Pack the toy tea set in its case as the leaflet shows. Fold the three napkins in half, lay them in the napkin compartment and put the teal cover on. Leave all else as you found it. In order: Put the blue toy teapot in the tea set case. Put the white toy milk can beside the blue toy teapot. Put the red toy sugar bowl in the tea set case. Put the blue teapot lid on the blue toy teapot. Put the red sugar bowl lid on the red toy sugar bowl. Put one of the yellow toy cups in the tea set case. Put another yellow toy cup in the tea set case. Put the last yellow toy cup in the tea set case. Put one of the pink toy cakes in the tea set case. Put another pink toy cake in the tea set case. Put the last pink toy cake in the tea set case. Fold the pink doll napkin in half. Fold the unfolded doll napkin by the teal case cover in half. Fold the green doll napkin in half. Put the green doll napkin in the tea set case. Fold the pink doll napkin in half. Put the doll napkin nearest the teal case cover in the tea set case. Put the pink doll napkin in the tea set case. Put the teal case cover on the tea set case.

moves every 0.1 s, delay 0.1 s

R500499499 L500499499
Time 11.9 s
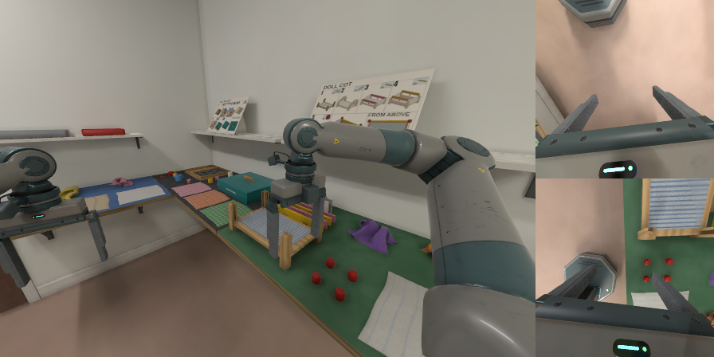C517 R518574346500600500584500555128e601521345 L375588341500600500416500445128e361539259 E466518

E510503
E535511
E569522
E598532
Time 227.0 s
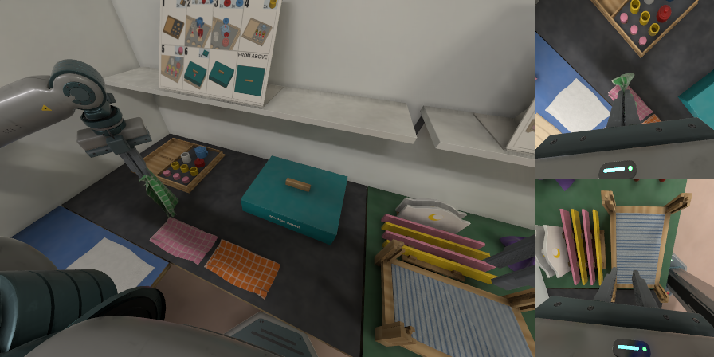C544 R618600280498600501448499414036e663544207 L408595349494599509585500552003e344550296 E518545

L498499496
L499499498
hold
hold
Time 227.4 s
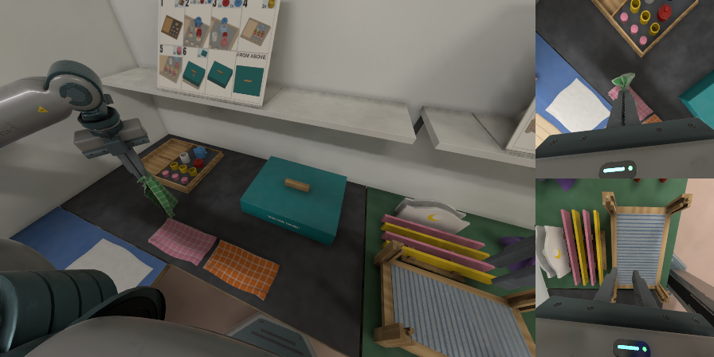C544 R618600280498600501448499414036e663544207 L407595348494599509585500552003e344550295 E518545

hold
E504500
E521497
E548493
E570489
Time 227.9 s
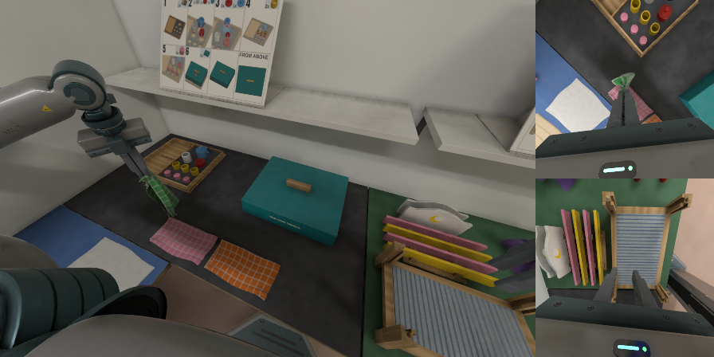C544 R620600274498600501445499417036e662544199 L412596352495599509588500548003e347551302 E521545

E574489
E555492
hold
hold
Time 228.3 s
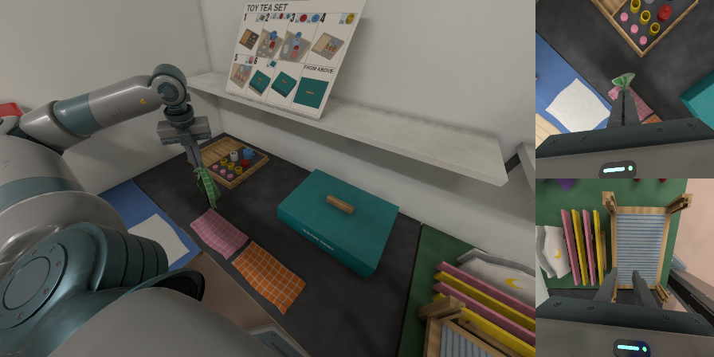C542 R627601241498600501425499434036e648544158 L447596370497599510597500524003e370551338 E536542

hold
hold
hold
hold
L495499505501498500500
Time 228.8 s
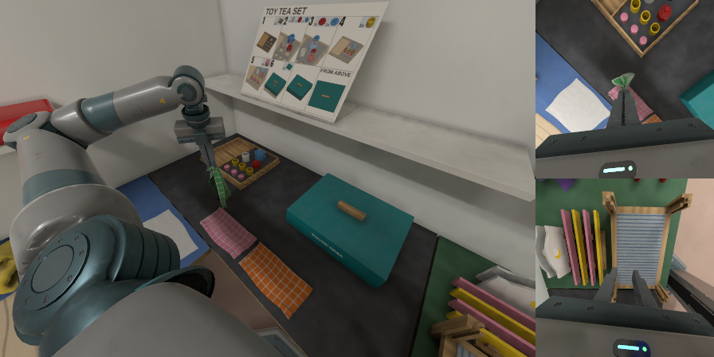C542 R628601235498600502422499437036e645545151 L453596372498599510598500520003e375551343 E538542

L489498512501496500500
L482497521502493500500
L476496528503490500500
L473496532504489501500
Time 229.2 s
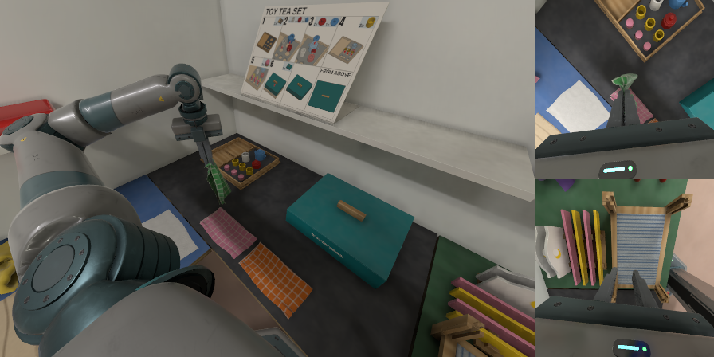C542 R628601235498600502422499437036e645545151 L449596377497599511597500525003e374552342 E538542

L473496534504489501500
L473496534504489501500
L473496534504489500500
L473496533504489500500
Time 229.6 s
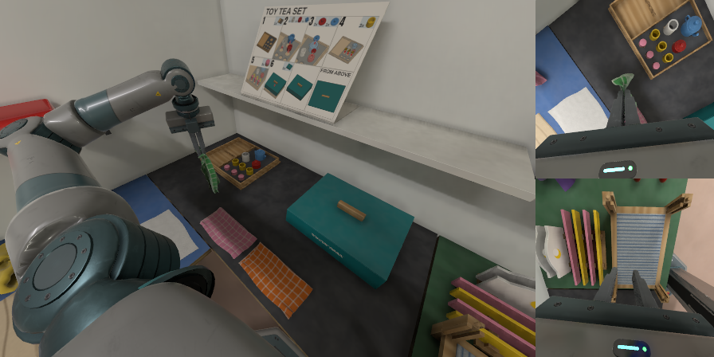C542 R628601235498600502422499437036e645545151 L439595390495599514592499538003e372553340 E538542

L473495533504489500500
L473495534504489500500
L473496534504489500500
L473496534504489500500
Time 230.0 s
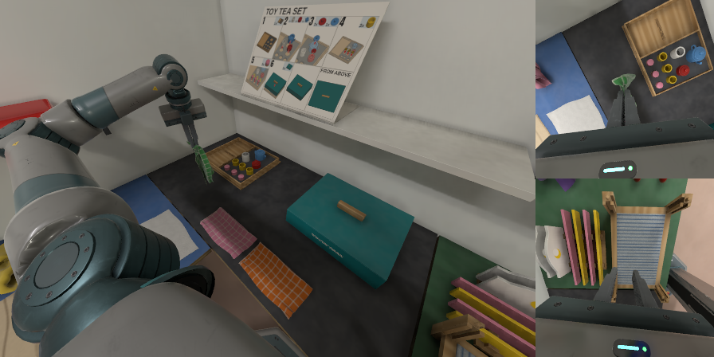C542 R628601235498600502422499437036e645545151 L430594403493598517586497551003e372553339 E538542

L474496534504490500500
L477496536504490499500
L481498538504491498500
L483499539504491497500
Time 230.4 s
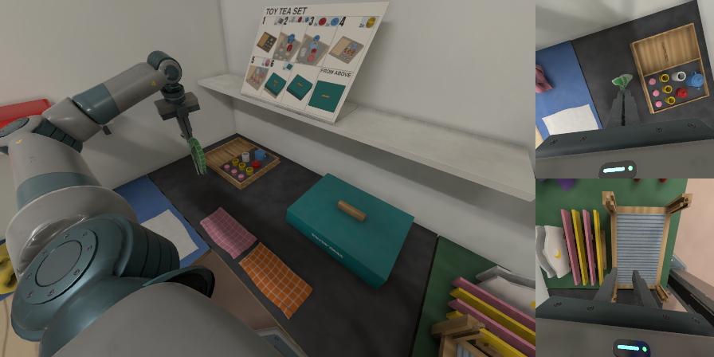C542 R628601235498600502422499437036e645545151 L421593416492598520579494561003e373552341 E538542

L484499539504492497500
L484498539504492497500
L486498539504492497500
L497499538505494495500
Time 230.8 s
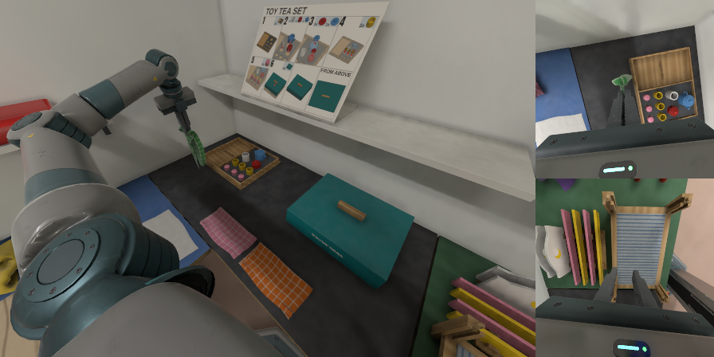C542 R628601235498600502422499437036e645545151 L415593430494597522572489569003e376551344 E538542

L508499538507496493500
L520499538509499491500
L525499537510500489500e511496509
L529499537511500488500e510496509
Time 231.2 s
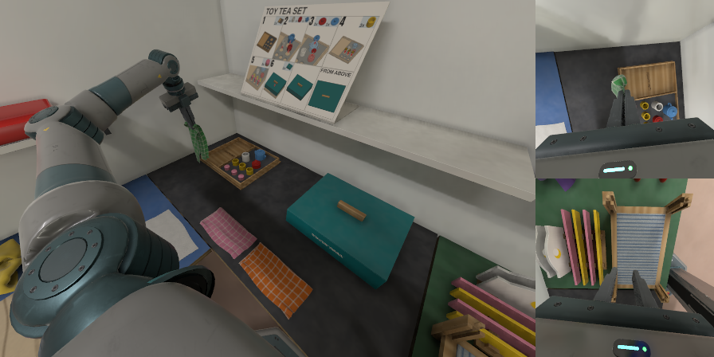C542 R628601235498600502422499437036e645545151 L418593444502596529567477570003e381550349 E538542

L529499536512500488500e509496507
L529501533513501486500
L528503530514502485500
L527504527515502484500
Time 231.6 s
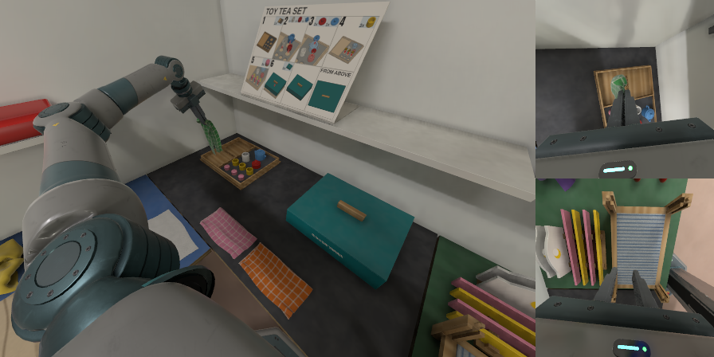C542 R627601235498600502422499437036e645545151 L428594457516589542562458566003e384549352 E538542

L527504526515502484500
L528504526515502483500
L528504526515502483500
L528504527514502483500
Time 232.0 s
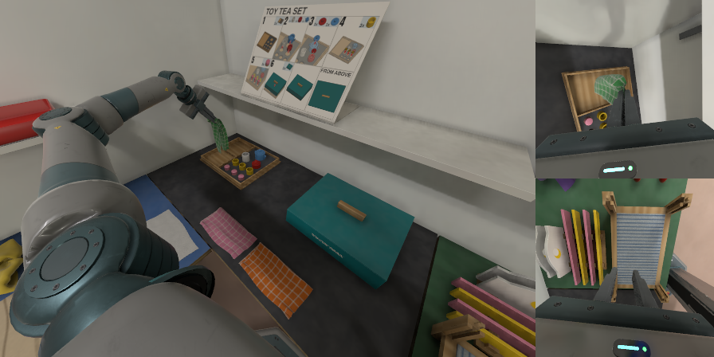C542 R628601235498600502422499437036e645545151 L438596467534576555553436555003e383551351 E538542

L528504527514503483500
L528504527514504483500
L528505527514505483500
L526504526513505484500
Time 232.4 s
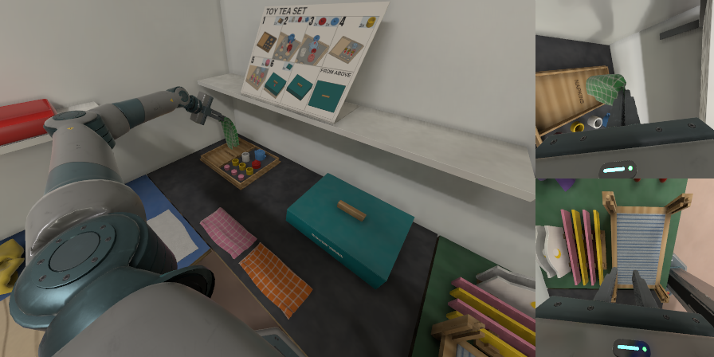C542 R628601235498600502422499437036e645545151 L448599477550558564540419542003e385554353 E538542

L525504525513504485500
L520503522511503487500
L516503518509503489500
L511501511506502493500
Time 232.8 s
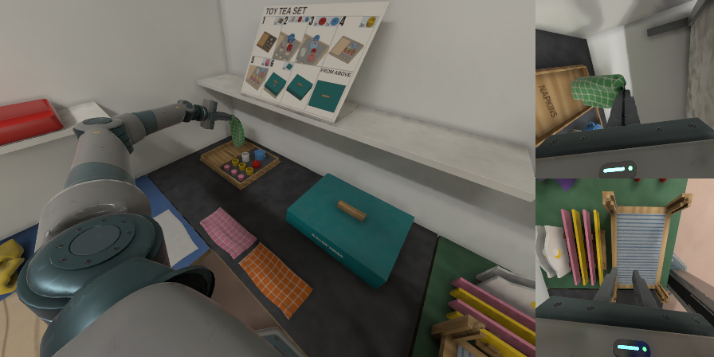C542 R627601235498600502422499437036e645545151 L456601486563538568527408528003e392560358 E538542

hold
hold
hold
hold
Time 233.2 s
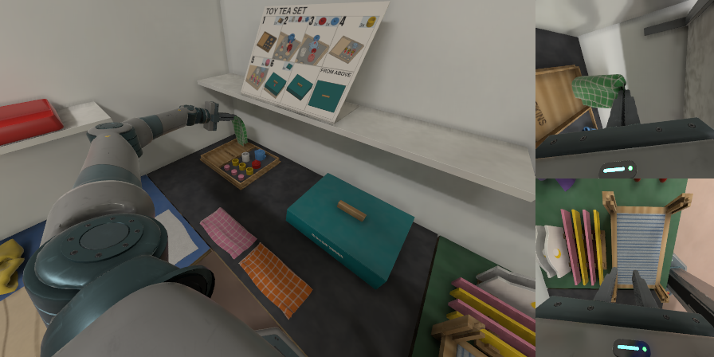C542 R627601235498600502422499437036e645545151 L458601488565533569523406524003e396564360 E538542

hold
hold
hold
L502498498
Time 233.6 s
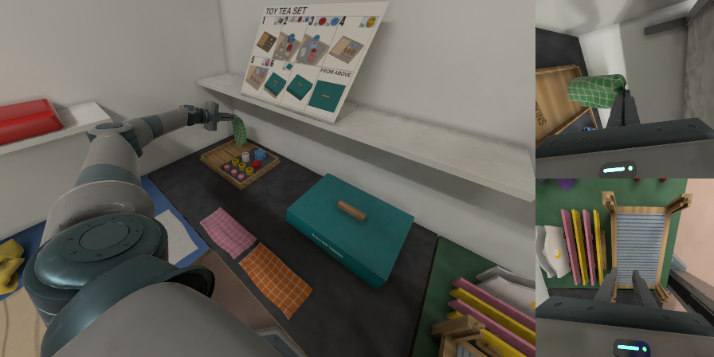C542 R627601235498600502422499437036e645545151 L458601488565533569523406524003e396564360 E538542

hold
hold
hold
hold
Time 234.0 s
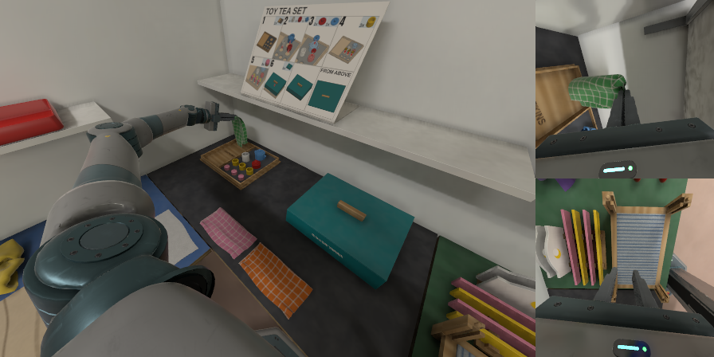C542 R627601235498600502422499437036e645545151 L459601488565533569523406524003e396564360 E538542

hold
hold
hold
hold
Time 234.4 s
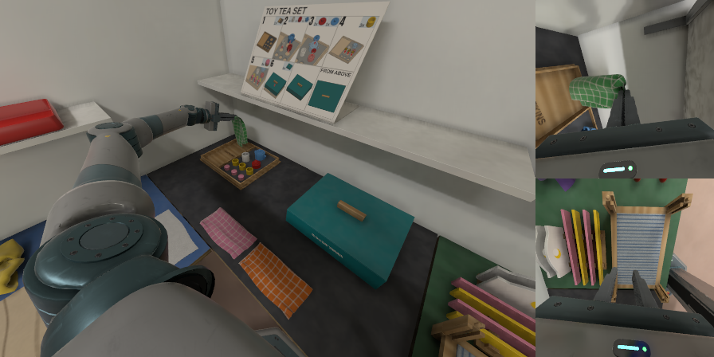C542 R627601235498600502422499437036e645545151 L459601488565533568523406524003e396564360 E538542

hold
hold
hold
hold
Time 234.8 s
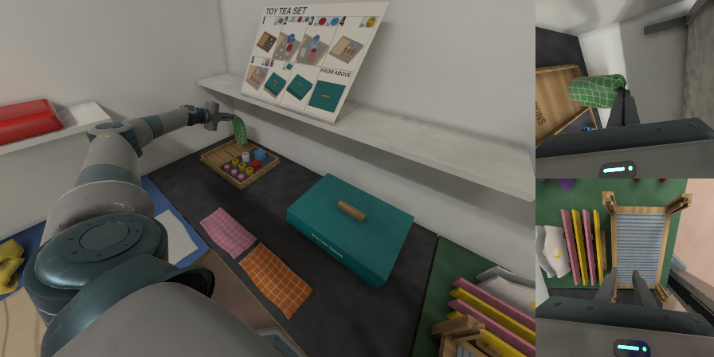C542 R627601235498600502422499437036e645545151 L459601488565533568523406524003e396564360 E538542

hold
L503498500501500499500
L507499502501501498500
L512500504502501497500
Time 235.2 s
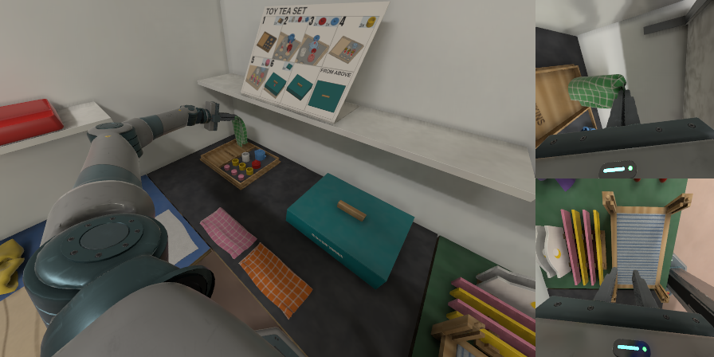C542 R627601235498600502422499437036e645545151 L459601488565532569522405523003e396564360 E538542

L514502505502501498500
L510506503499500501500
L504511499495499505500
L494512492492498509500
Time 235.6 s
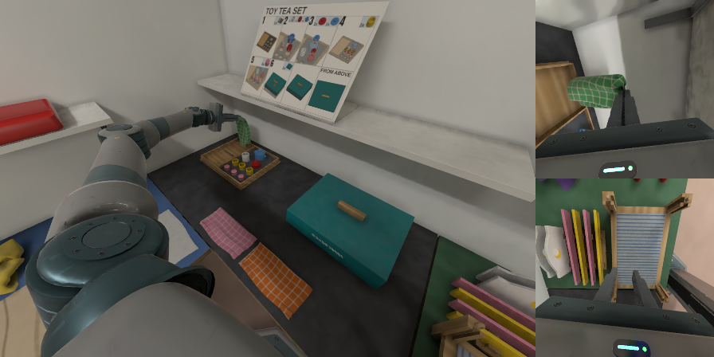C542 R627601235498600502422499437036e645545151 L464603490566532568522405523003e399567362 E538542

L487510486490498510500
L482510482490499511500
L481512480489499511500
L481514481489499511500
